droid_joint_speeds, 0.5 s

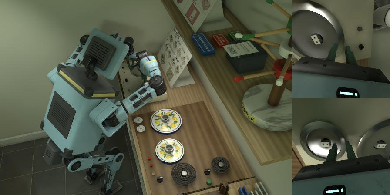R joints 138 17 -94 88 -78 90 -94, 533 -37 93, 1 0 -100, 26 97 0, 27. L joints 138 31 -96 87 -79 91 -93, 576 161 89, 0 0 -100, -52 85 0, 27. Torso joints 284. Base. Camera -440 -1219 1420, 45 55 -70, 73 -68 -6

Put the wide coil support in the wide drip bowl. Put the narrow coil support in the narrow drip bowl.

[0.02, 0.16, 0.02, 0.18, 0.00, 0.02, -0.04, 0.76, 0.04, 0.00, 0.02, 0.05, 0.03, 0.03, 0.21, 0.76, 0.000, 0.000, 0.000, 0.000]
